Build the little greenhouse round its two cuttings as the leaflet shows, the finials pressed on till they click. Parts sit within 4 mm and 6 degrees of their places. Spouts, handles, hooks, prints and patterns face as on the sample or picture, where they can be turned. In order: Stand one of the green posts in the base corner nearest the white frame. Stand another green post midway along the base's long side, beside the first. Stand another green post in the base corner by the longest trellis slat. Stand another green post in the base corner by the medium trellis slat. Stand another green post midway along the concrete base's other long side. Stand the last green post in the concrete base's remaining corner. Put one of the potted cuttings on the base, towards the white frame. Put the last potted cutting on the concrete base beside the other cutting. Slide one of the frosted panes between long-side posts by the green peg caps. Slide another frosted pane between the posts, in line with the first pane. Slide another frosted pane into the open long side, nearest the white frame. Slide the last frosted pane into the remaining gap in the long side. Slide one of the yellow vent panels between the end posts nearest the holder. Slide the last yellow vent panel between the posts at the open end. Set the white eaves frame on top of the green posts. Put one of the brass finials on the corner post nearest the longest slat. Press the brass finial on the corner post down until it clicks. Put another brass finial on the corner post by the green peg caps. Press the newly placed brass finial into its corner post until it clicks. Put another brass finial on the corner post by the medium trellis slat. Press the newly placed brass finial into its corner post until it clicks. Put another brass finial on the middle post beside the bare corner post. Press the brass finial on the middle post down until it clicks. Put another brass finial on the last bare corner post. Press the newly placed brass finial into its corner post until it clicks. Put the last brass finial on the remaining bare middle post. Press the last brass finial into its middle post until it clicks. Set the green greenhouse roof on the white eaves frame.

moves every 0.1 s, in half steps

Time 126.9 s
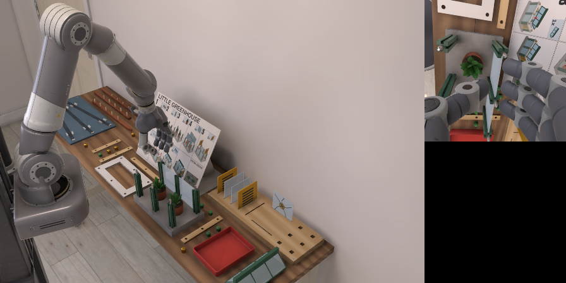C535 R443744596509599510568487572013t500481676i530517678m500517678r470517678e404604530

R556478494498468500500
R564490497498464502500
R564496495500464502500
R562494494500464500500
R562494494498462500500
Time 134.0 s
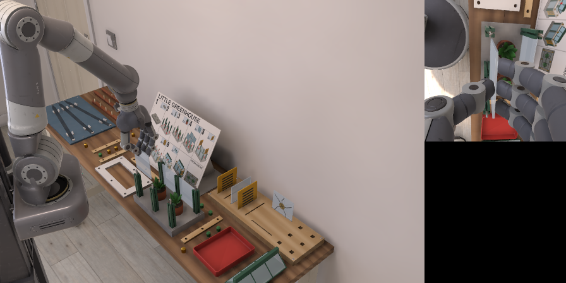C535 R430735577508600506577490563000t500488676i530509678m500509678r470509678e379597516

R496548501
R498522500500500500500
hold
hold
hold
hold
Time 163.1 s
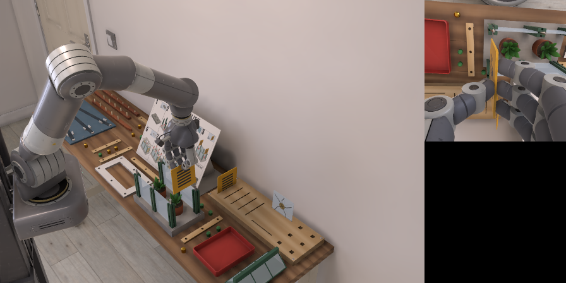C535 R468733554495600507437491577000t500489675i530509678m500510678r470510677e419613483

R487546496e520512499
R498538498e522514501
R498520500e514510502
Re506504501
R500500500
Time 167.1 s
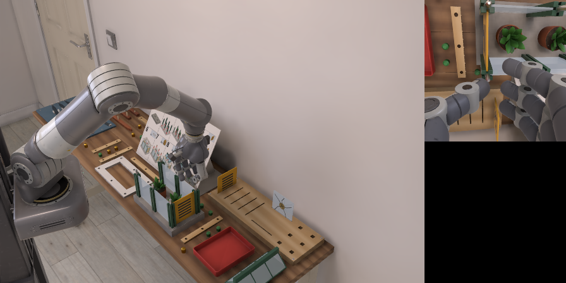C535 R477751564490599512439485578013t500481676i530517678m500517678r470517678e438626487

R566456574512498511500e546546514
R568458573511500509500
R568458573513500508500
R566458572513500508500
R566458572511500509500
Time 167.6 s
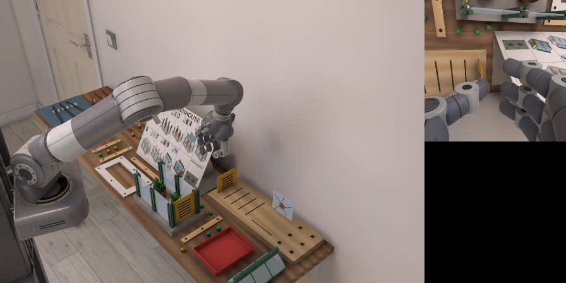C535 R496739584481596523440470575013t500481676i530517678m500517678r470517678e450638494

R566468570511500507500
R557506563511498507500
R545548548509500505500
R528582525
R509600507e526560500
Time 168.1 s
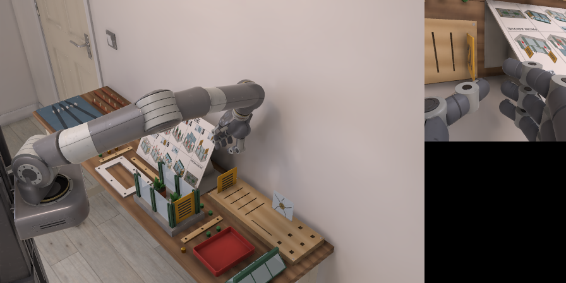C535 R508749597476593528442463572013t500481675i530517678m500517678r470517678e460654507

R500606498502500498500
R500600498
R500578500
R498550500
R498524498
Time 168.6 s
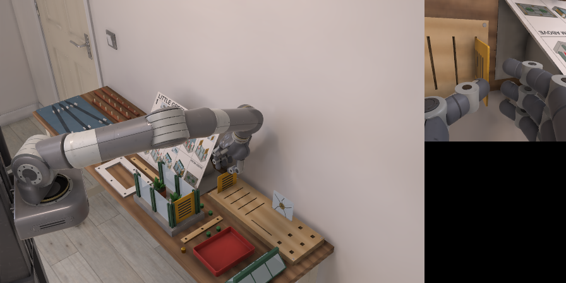C535 R508770597476593529442462572013t500481676i530517678m500517678r470517678e465667507

hold
R500500500
hold
R500502500
R502516500
R504530499500502500500
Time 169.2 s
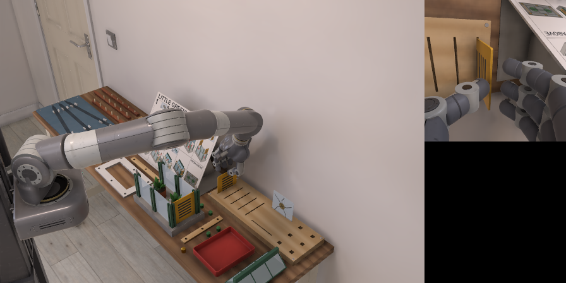C535 R508772597476593529442463572013t500481675i530517678m500517678r470517678e465668508

R502530500
R502522498t500503500i500496500m500496500r500497500
R500512498t500504500i500495500r500496500
R500506500i500495500m500496500
Rt500504500i500495500m500495500r500496500
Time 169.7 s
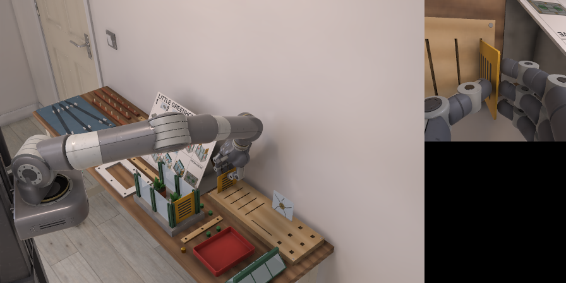C535 R508777597477593529442462572006t500484675i530513678m500514678r470514678e466671508

Rt500504500i500495500r500496500
R500500498t500504500i500495500m500495500r500496500
Rt500501500m500495500r500496500
Rt500499500i500499499m500499500r500499500
Rt500505498i500497498m500498499r500499499
Rt500511495i500494497m500496497r500497498
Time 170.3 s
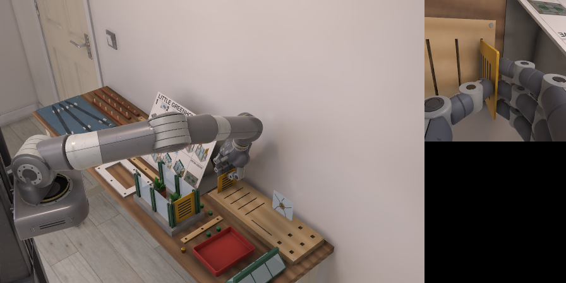C535 R508777597477593529442463572001t500486676i530509678m500510678r470510678e466671508

Rt500515493i500492497m500494497r500494497
R500500500t500514494m500494497
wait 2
R500472500
R500440500
R500414500
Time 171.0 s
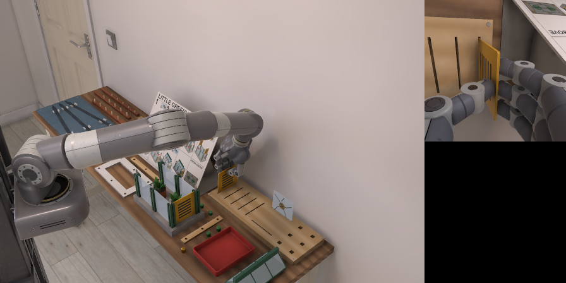C535 R508771597477593529442463573000t500488675i530508678m500509677r470510677e465667507

R498400500e485450490
R500392502
R500392500
R500392500
R500394500
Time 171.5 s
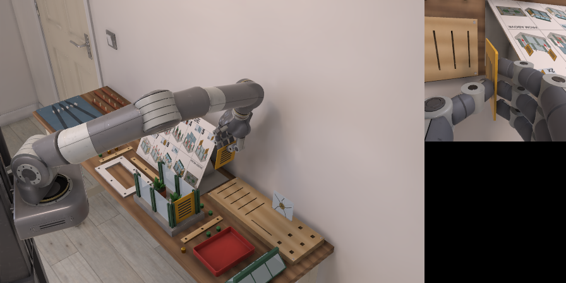C535 R508742597477593529442463572000t500487675i530508678m500509677r470510677e459652506

R500394500
R498394500e478462505
R488396500e478462503
R476402499498500500500
R443432500496500499500
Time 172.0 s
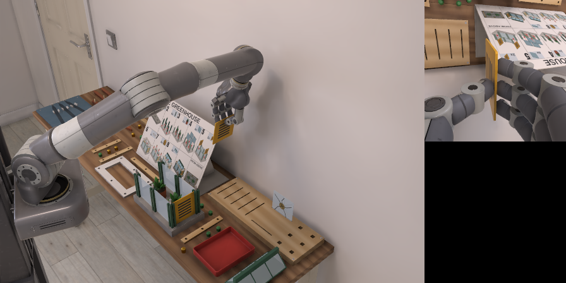C535 R506713596477593529442463573000t500487675i530508678m500509677r470510677e452639506

R411466502494500497500
R395488500493500495500
R393500498493498495500
R393506496493498495500e449450479
R393506498493500495500e448454485
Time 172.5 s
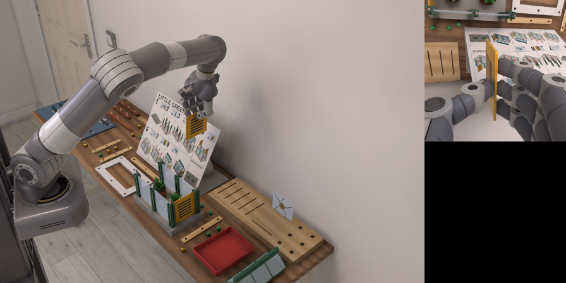C535 R481709597482595524440470574000t500487675i530508678m500509677r470510677e437622500

R391504499491500495500e445454493
R391504501491498495500e441454500
R393504500494498497500
R393506498494500497500
R397516498493500495500
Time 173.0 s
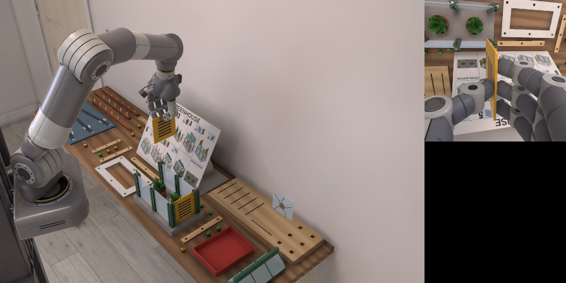C535 R451710597487598517438479576000t500487675i530508678m500509677r470510677e420610500

R405530501494500497500
R434560501496500499500
R466588499
R490600499
R498598500
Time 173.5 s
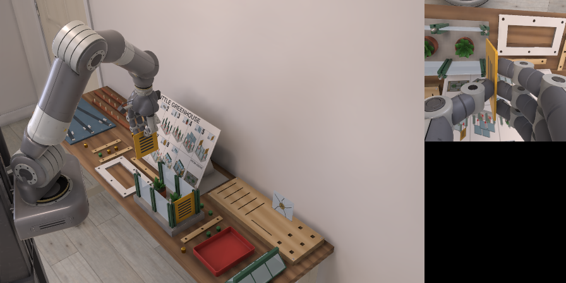C535 R433729597490599513438484577000t500488675i530508678m500509677r470510677e419609506

R500576500
R500550500
R502524500500500498500
R502506500
hold
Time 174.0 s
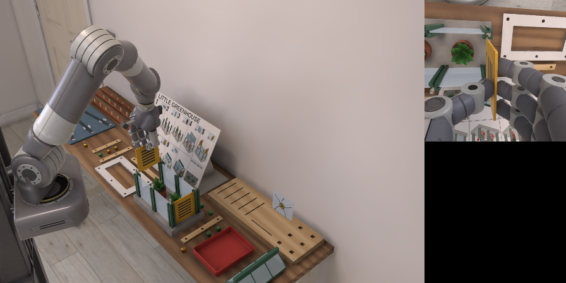C535 R433742597490599512438484577000t500488675i530508678m500509677r470510677e426613511

hold
hold
hold
R500502500500500502500
R498506502
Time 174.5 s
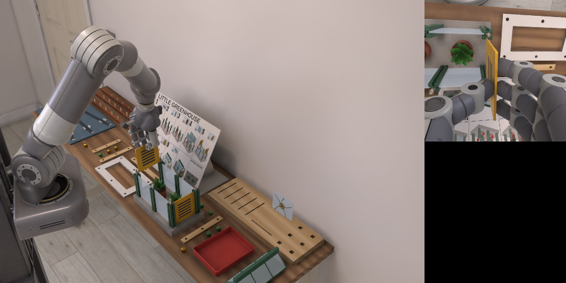C535 R433742597490599513438484577000t500487675i530508678m500509677r470510677e426613511

R500508502500500502500
R500510502
R500510500
R500510500
R500506500
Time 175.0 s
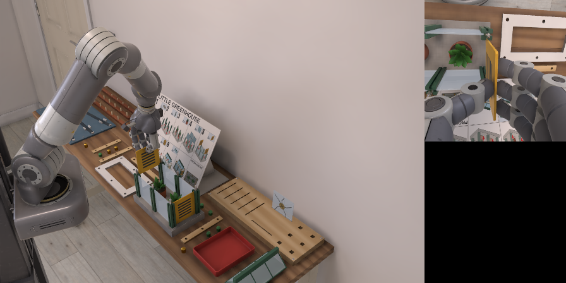C535 R433745597489599513438483577000t500487675i530508678m500509677r470510677e428615512

hold
hold
R500524500
R500548500
R500562500
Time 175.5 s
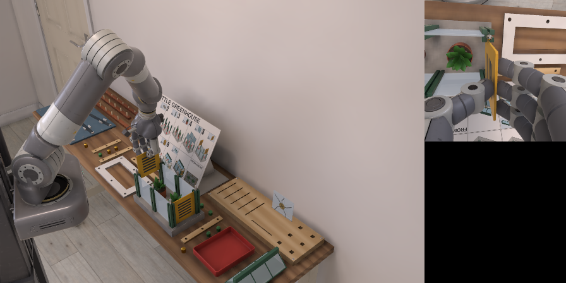C535 R433752597489599512438483577000t500487675i530508678m500509677r470510677e431617515

R500564498
R498566498
R500566500e532534530
R500556500e526530527
R500540500
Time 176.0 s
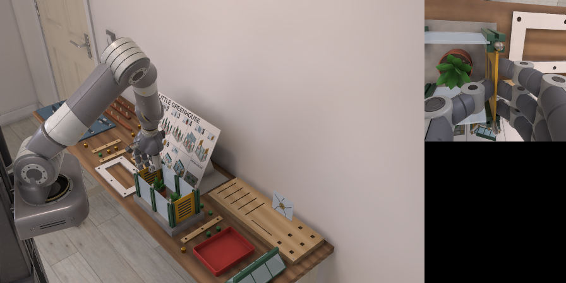C535 R433768597489599512438483577000t500487675i530508678m500509677r470510677e439626523

R500520498
hold
R500504500
hold
R500504500t500509496i500495498m500495498r500496499
Rt500503499i500498500m500498500r500499500
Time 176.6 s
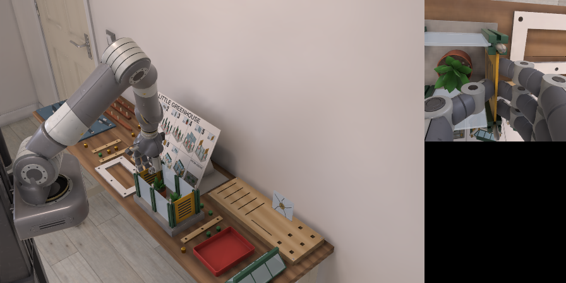C535 R432770597489599513438483577000t500488675i530508678m500509677r470510677e440626525

R500502500t500499500i500501500m500501500r500501500
Rt500498500i500502500m500502500r500502500
R500500500t500496500i500503500m500503500r500503500
R500478500t500496500i500504500m500504500r500504500
R498450500500502500500t500494500i500507499m500505500r500504500
R488426502498512500500t500496500m500505500r500504500
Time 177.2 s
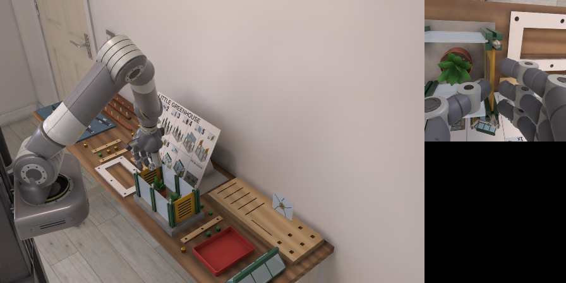C535 R432763597489599513440483578009t500482675i530514678m500515678r470515677e438624522

R477418507498524498500t500496501i500506500m500505501r500504501
R460446518496540499500t500489501i500512501m500512501r500512501
R447484523494554499500t500487501i500513501m500514501r500514501
R445514524494556499500i500511500m500511500
R448530521496554499500t500493500r500506500
